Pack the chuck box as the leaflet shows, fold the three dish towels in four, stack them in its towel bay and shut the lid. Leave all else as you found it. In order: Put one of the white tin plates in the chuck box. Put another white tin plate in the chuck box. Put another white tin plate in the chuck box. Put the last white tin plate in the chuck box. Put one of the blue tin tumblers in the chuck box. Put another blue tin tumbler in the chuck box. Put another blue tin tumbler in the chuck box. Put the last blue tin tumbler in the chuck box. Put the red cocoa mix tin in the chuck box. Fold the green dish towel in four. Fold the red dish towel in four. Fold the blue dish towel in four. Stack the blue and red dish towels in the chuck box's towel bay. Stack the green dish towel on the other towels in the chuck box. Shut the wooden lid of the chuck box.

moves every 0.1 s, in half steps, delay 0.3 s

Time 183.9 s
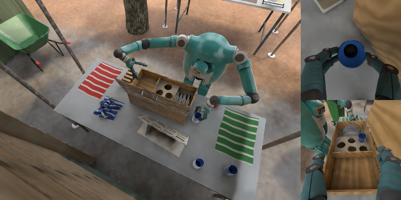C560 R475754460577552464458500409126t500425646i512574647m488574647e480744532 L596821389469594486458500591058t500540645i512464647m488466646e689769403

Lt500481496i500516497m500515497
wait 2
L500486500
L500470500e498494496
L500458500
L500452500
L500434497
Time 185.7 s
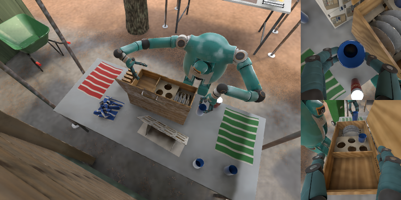C560 R475754460577552464458500409126t500425646i512574647m488574647e480744532 L596778389469594486458500591055t500538645i512465646m488466646e686750395

L442454522
L423478526
L416492528e410496498
L416498531
L416500531
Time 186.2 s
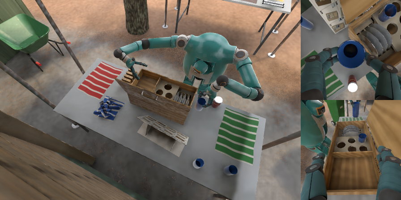C560 R475754460577552464458500409126t500425646i512574647m488574647e480744532 L588760392469594486458500591055t500538645i512465646m488466646e675739392

L416502531
L416500531
L415500530
L415500530
L416500531
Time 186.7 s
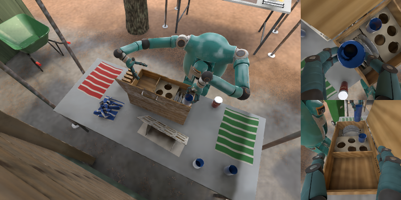C560 R475754460577552464458500409126t500425646i512574647m488574647e480744532 L565760400469594485458500591055t500538645i512465646m488466646e652736393

L416498531
L415500530
L415500530e424490546
L416502531
L416502531
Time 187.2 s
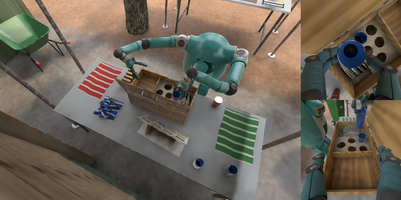C560 R475754460577552464458500409126t500425646i512574647m488574647e480744532 L541760408469594485458500591055t500538645i512465646m488466646e630732400

L417502530500500500500
L417502530
L416504531
L420510529
L439524522
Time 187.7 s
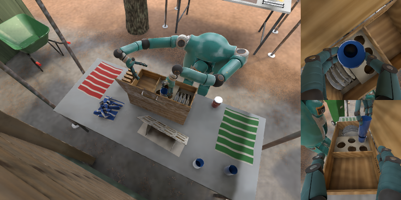C560 R475754460577552464458500409126t500425646i512574647m488574647e480744532 L519761416470594485458500591055t500538645i512465646m488466646e610727415

L461538515
L479544506
L492544501
L498544499
L500540500
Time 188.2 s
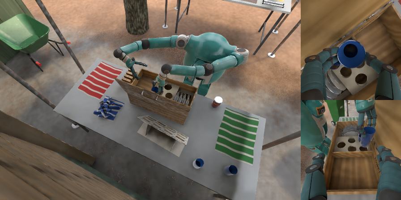C560 R474754460577552464458500409126t500425646i512574647m488574647e480744532 L503767422469594485458500591055t500538645i512465646m488466646e595724436

L502526501
hold
hold
hold
L501502498
